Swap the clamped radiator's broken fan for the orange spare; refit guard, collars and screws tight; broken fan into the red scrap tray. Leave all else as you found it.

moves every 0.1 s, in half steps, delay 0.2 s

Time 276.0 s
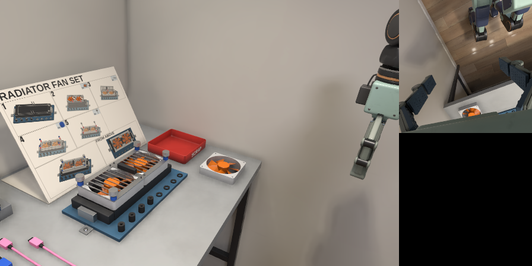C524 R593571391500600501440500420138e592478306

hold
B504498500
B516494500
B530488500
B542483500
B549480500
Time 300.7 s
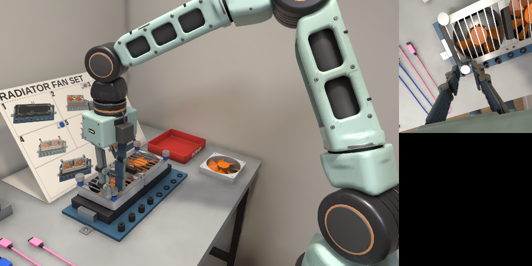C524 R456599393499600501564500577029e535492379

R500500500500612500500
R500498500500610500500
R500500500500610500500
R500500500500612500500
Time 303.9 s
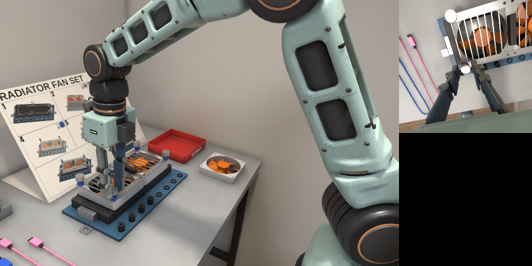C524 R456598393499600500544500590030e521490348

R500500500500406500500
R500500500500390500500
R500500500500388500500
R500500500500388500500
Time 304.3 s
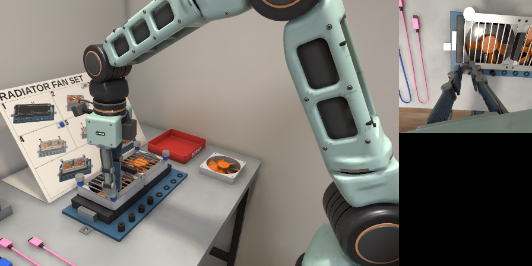C524 R456599393499600501503499600019e523490350

R500498500500388500500
R500498500500388500500
R500498500500388500500
R500498500500388500500
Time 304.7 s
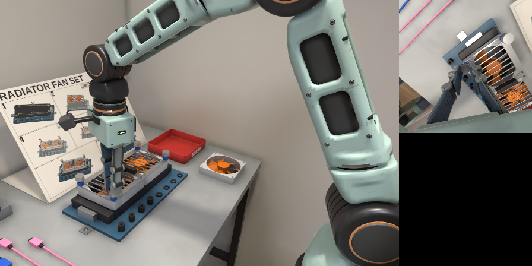C524 R456598393499600501427499568019e525489354

R500498500500388500500
R500498500500386500500
R500498500500388500500
R500498500500388500500
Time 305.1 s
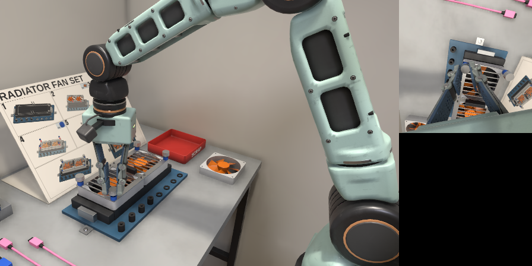C524 R456598393499600501401499489019e527489358

R500498500500388500500
R500496500500390500500
R500496500502388499500
R500496500502388499500
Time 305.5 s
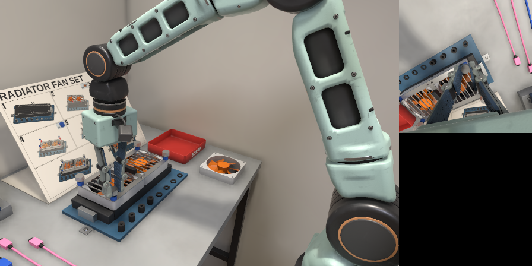C524 R456598393499600500443500418019e528489362

R500496500500388500500
R500496500500388500500
R500496500500388500500
R500496500500388500500
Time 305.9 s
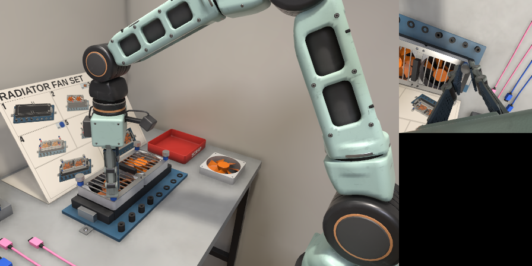C524 R456598393500600501525501403019e530489366

R500496500500388500500
R500496500500388500500
R500496500500388500500
R500496500500388500500
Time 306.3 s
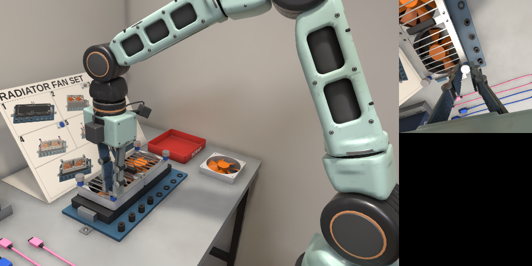C524 R456598393500600501589501455019e532490370

R500496500500390500500
R500494500500386500500
R500494500500386500500
R500494500500388500500
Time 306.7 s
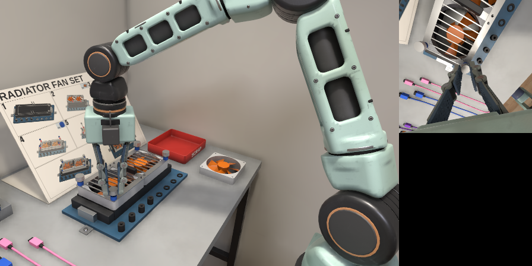C524 R456598393500600501593500537019e534491375

R500494500500396500500e513514536
R500494500500434500500
hold
R499502498500498500500
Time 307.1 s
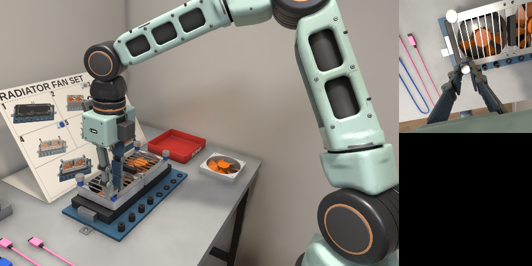C524 R456598393499600501534499594019e536494382

hold
R500498500500504500500
R500480500500522500500
R502460499500542500500
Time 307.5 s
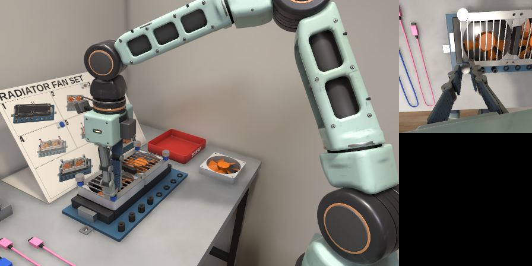C524 R456598393499600501525499597019e537494383

R502450499500552500500
R502454499500554500500
R505470492500560500500
R511484485501572502500
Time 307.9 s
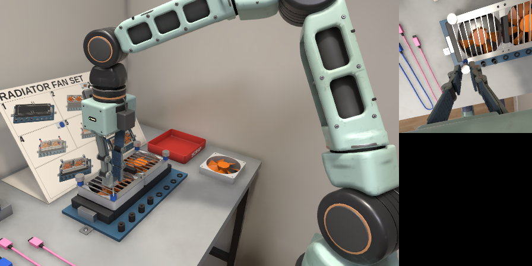C524 R456590393499600501550499586019e538491378

R518494478501586504500
R520498473500596504500
R522502473498602505500
R522504473498600505500
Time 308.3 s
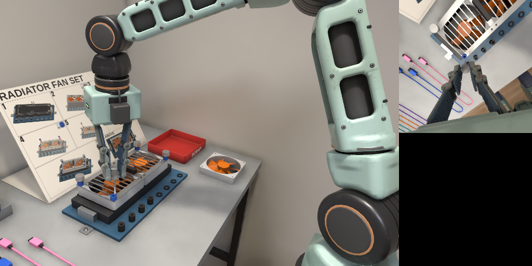C524 R458586390498600502588501548019e541487370

R519510476498588505500
R515520482498572505500
R507536491499544503500
R501550497500520500500
